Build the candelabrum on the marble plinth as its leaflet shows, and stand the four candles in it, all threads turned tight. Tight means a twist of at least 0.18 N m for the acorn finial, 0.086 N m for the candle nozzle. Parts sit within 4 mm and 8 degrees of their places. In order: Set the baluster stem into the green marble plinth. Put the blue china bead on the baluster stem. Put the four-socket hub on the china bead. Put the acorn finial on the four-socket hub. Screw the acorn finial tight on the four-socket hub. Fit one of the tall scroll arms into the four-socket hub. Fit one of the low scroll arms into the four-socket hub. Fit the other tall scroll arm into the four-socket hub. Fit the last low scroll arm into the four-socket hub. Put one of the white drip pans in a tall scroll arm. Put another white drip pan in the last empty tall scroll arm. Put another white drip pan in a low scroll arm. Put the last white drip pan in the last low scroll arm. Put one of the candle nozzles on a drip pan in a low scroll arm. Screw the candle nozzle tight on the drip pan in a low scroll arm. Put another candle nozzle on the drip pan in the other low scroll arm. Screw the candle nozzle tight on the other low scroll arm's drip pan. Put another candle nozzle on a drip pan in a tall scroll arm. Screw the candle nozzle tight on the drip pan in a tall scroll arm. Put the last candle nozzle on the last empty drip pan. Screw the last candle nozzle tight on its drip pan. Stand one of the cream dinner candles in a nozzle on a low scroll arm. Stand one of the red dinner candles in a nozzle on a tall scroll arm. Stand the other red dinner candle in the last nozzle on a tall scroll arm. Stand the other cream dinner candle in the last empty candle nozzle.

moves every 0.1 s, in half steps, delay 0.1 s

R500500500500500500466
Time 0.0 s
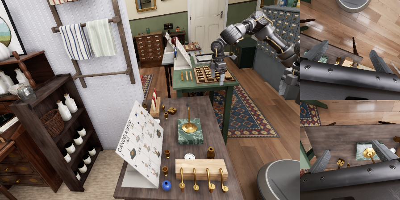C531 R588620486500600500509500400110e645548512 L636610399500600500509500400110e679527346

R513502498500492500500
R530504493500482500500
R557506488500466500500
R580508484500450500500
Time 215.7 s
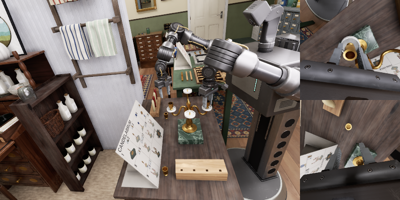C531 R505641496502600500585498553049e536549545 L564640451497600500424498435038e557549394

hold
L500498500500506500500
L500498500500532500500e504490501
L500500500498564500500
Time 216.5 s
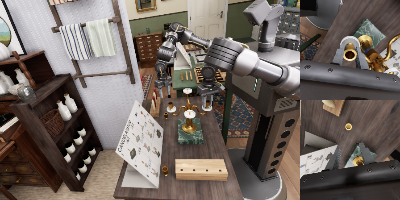C531 R505641496502600500585498553049e536549545 L563640451497600500404497471028e558547394

L502500500496628501500
L502500500498628502500e508486501
L502500500496628499500
L502500500496628499500
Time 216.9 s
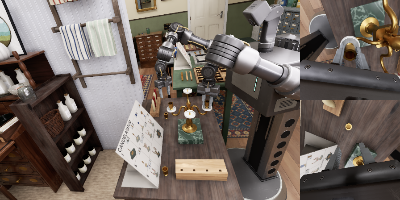C531 R505641496502600500585498553049e536549545 L563640451496600500423497563028e560545395

L502500498496626499500
L504500499496628499500e508488501
L504500499496628497500
L504500499496628499500
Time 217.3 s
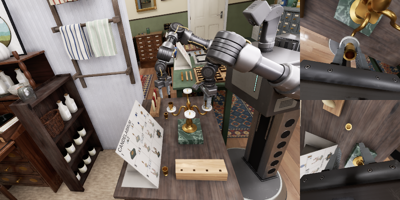C531 R505641496502600500585498553049e536549545 L563640451496600500499500600028e561543396

L504500499496626499500e508488503
L504500499496626499500
L502500498494628499500
L502500498494628499500
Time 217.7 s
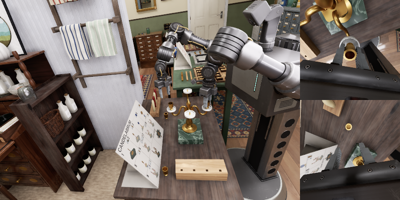C531 R505641496502600500585498553049e536549545 L563640451496600501576502564028e562541396

L502500498494628499500e509488506
L502500500496626499500
L502500498496628499500
L502500498496628499500e509488504
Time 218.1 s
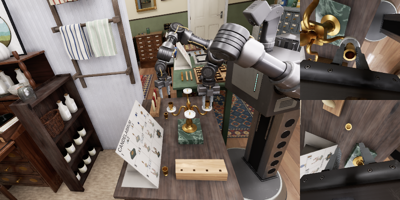C531 R505641496502600500585498553049e536549545 L563640451496600500598504482028e564539397

L502500498496628499500
L500500500496628499500
L500500500496628499500
L500500498496622499500e509488508
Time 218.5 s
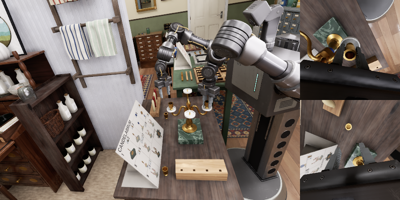C531 R505641496502600500585498553049e536549545 L563640451497600501558503419028e565537398

L500500500496604499500
L500500500496580499500
L500500500498548500500
hold
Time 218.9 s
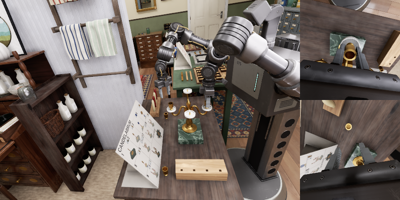C531 R505641496502600500585498553049e536549545 L564640451497600500479500402028e567535399

hold
L500500500500500500500
hold
L500500500500500500510
hold
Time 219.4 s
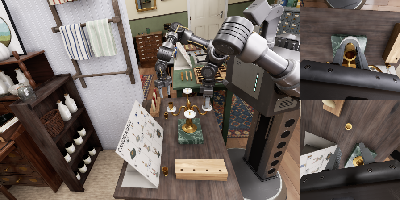C531 R505641496502600500585498553049e536549545 L564640451497600500470499405028e567535399

hold
hold
L500500500500484500500
L500500500502456500500
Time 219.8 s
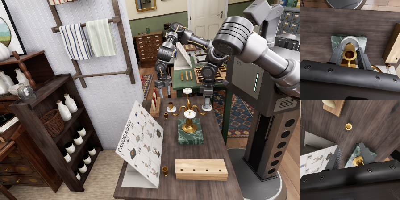C531 R505641496502600500585498553049e536549545 L563640451497600500471499404038e567535399

L502500500502424500500
L500500500502398500500
L500500500504386501500e496506497
L500500500504382501500
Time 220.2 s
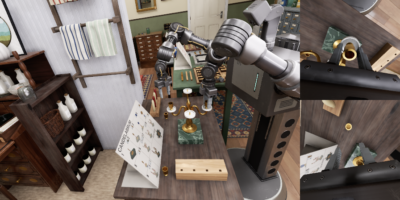C531 R505641496502600500585498553049e536549545 L563640451497600500526501403038e565536399

L500498498504380501500
L500498498504380499500
L500500500504380499500e493508495
L500502500504380501500
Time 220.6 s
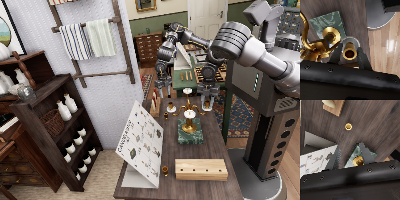C531 R505641496502600500585498553049e536549545 L563640451497600500588503453038e564538397

L502500500502392500500
L502500500502412500500
L500500500502440500500
L500500500502470500500
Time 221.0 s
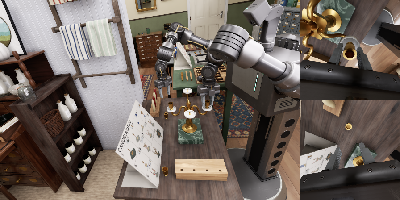C531 R505641496502600500585498553049e536549545 L563640451497600500598503520038e563540397

hold
hold
L502500500500502500479
hold
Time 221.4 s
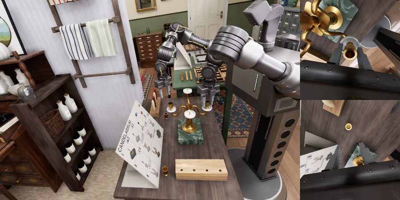C531 R505641496502600500585498553049e536549545 L564640451497600501596503527038e563540396

L500500500
hold
L500500500498516500500
L500500500498542500500
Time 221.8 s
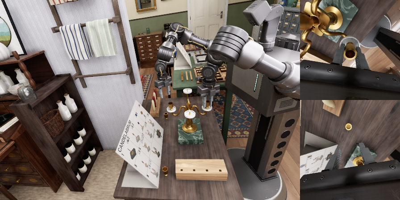C531 R505641496502600500585498553049e536549545 L563640451497600501596503526028e563540396

L500500500498572500500e508490503
L500500500498596500500
L502500500496610499500
L502500500496614499500
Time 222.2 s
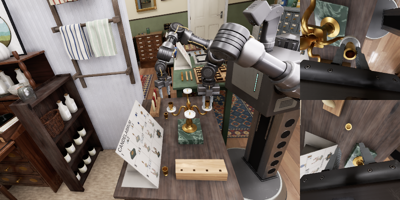C531 R505641496502600500585498553049e536549545 L563640451497600500599503483028e564539397

L502500500498604500500
L502500500498586500500e508490501
L502500498498566500500
L502500498498552500500
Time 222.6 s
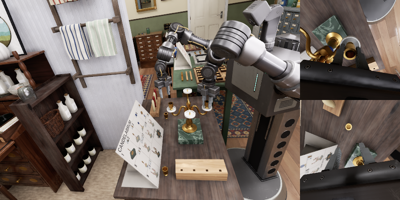C531 R505641496502600500585498553049e536549545 L563640451497600500560502420028e565537398

L504500499498544500500
L504500499498540498500
L504500499498540498500
L504500499498542498500
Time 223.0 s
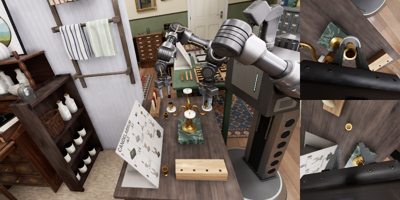C531 R505641496502600500585498553049e536549545 L563640451496600500536501407028e566536398

L504500501500534500500
hold
hold
hold
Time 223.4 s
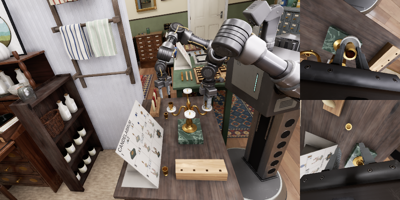C531 R505641496502600500585498553049e536549545 L563640451496600500515501401028e566536398

L504498501500502498513
hold
hold
L502500500
hold
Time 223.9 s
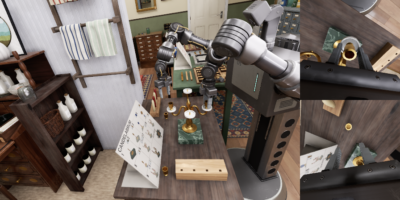C531 R505641496502600500585498553049e536549545 L564640451497600500514501401041e566536398

hold
L500488500
L502468500
L501444494500492502508
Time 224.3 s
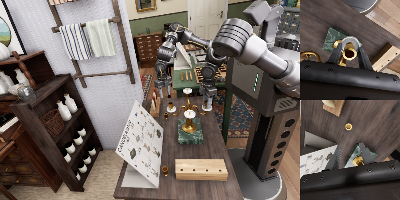C531 R505641496502600500585498553049e536549545 L563639451497600500514501401041e566536398

L499430486500482500500e538454470
L493436472500462500500
L486460457502438498500
L480484443502422498500
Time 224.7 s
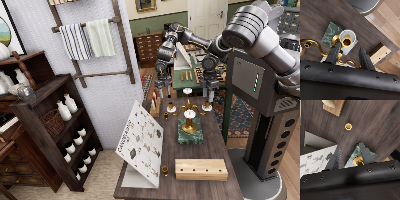C531 R505641496502600500585498553049e536549545 L563626448497600500532501405049e572528392

L477496439502414498500
L477500439502414500500
L479500439502414500500e504506446
L479500439502414500500
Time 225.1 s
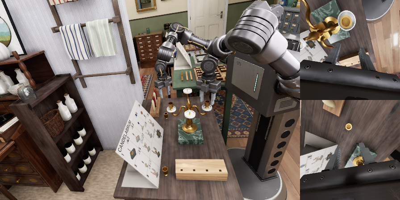C531 R505641496502600500585498553049e536549545 L558625436497600501579503438049e572529380

L479498439500414500500
L478500441500414498500
L476502443502414498500
L476504445502414500500e507512452
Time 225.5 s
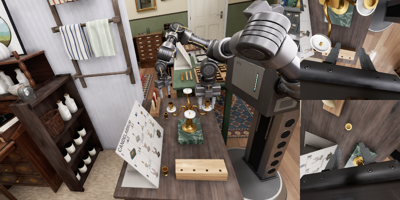C531 R505641496502600500585498553049e536549545 L554625424498600500600502494049e573531369

L475506447500414500500e507510461
L475508451500414500500e504512466
L472512456502414500500e500518467
L469514458502414500500
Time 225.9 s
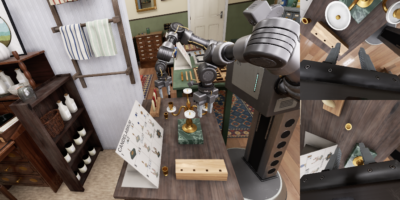C531 R505641496502600500585498553049e536549545 L549627413498600500586501551049e574534361

L469516460500416500500
L468520462500414500500
L466522463500414500500
L463524467502414500500
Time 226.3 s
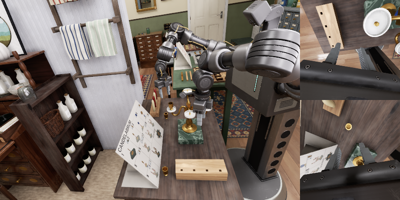C531 R505641496502600500585498553049e536549545 L543630405498600500542501591049e573539355

L463524469502414500500e488526486
L463528471500414500500e485526491
L462530475500414500500e485528495
L462532477500416500500
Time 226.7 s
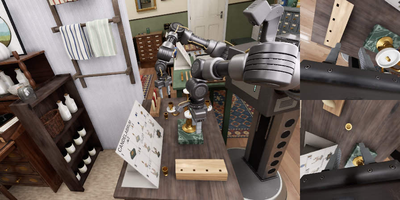C531 R505641496502600500585498553049e536549545 L535635399499600500484500599049e571544351

L460534476500414500500
L459534478500414500500
L459536480500414500500
L456538484500414500500
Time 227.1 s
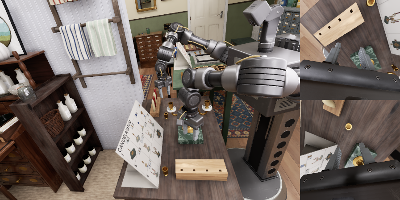C531 R505641496502600500585498553049e536549545 L527642394499600500431499573049e567552350

L456540484500414500500e477542506
L454540485500414500500e478540508
L454542485500414502500e478540510
L456542488500414502500
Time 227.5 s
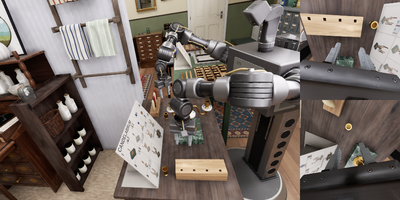C531 R505641496502600500585498553049e536549545 L518650391500600500402500521049e562560352

L456542488500414500500
L456542488500414500500
L456544488500414500500e480540523
L456542488500414500500e480532529
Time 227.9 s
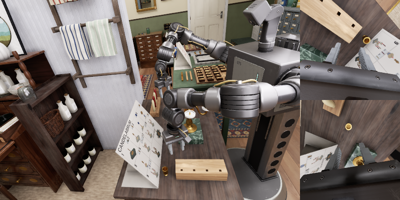C531 R505641496502600500585498553049e536549545 L509659388500600500407500462049e557570354

L454542487500414500500e480534533
L454542487500414502500
L454542487500414502500
L457544488500420500500
